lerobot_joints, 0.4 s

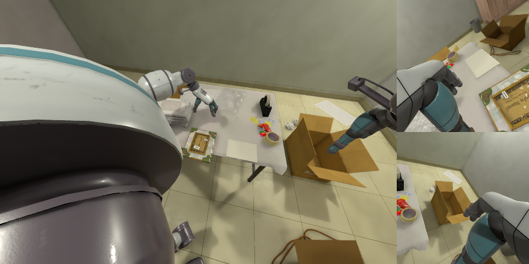R joints 112 28 -82 115 -127 94 -96, 679 52 451, 0 0 -100, 100 0 0, 119, tips 21 -14 152, 30 130 154, 6 130 155. L joints 0 58 26 98 92 -68 -57, 499 608 179, 1 -1 -100, -72 70 -1, 104, tips 23 8 153, 28 -124 155, 6 -110 154. Torso joints 459. Camera 162 66 789, 29 54 -79, 88 -47 0
{"right_j1.pos": 111.9, "right_j2.pos": 28.0, "right_j3.pos": -82.2, "right_j4.pos": 115.4, "right_j5.pos": -127.3, "right_j6.pos": 93.8, "right_j7.pos": -96.4, "right_grip.pos": 100, "right_thumb_x.pos": 21.3, "right_thumb_y.pos": -13.5, "right_thumb_z.pos": 151.9, "right_index_x.pos": 30.0, "right_index_y.pos": 129.6, "right_index_z.pos": 153.6, "right_middle_x.pos": 5.7, "right_middle_y.pos": 130.3, "right_middle_z.pos": 154.5, "left_j1.pos": -0.1, "left_j2.pos": 58.4, "left_j3.pos": 25.5, "left_j4.pos": 97.8, "left_j5.pos": 92.3, "left_j6.pos": -67.6, "left_j7.pos": -56.5, "left_grip.pos": 88, "left_thumb_x.pos": 23.1, "left_thumb_y.pos": 7.7, "left_thumb_z.pos": 153.1, "left_index_x.pos": 27.8, "left_index_y.pos": -124.5, "left_index_z.pos": 155.0, "left_middle_x.pos": 5.6, "left_middle_y.pos": -109.7, "left_middle_z.pos": 154.2, "t1.pos": 458.6}

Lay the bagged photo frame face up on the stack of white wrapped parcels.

{"right_j1.pos": 111.9, "right_j2.pos": 28.0, "right_j3.pos": -82.2, "right_j4.pos": 115.4, "right_j5.pos": -127.3, "right_j6.pos": 93.8, "right_j7.pos": -96.4, "right_grip.pos": 100, "right_thumb_x.pos": 21.2, "right_thumb_y.pos": -13.5, "right_thumb_z.pos": 151.9, "right_index_x.pos": 30.0, "right_index_y.pos": 129.5, "right_index_z.pos": 153.6, "right_middle_x.pos": 5.7, "right_middle_y.pos": 130.2, "right_middle_z.pos": 154.5, "left_j1.pos": -0.1, "left_j2.pos": 58.4, "left_j3.pos": 25.6, "left_j4.pos": 97.8, "left_j5.pos": 92.3, "left_j6.pos": -67.7, "left_j7.pos": -56.5, "left_grip.pos": 100, "left_thumb_x.pos": 21.1, "left_thumb_y.pos": 13.7, "left_thumb_z.pos": 152.1, "left_index_x.pos": 30.2, "left_index_y.pos": -130.2, "left_index_z.pos": 153.2, "left_middle_x.pos": 5.6, "left_middle_y.pos": -129.7, "left_middle_z.pos": 154.2, "t1.pos": 458.6}
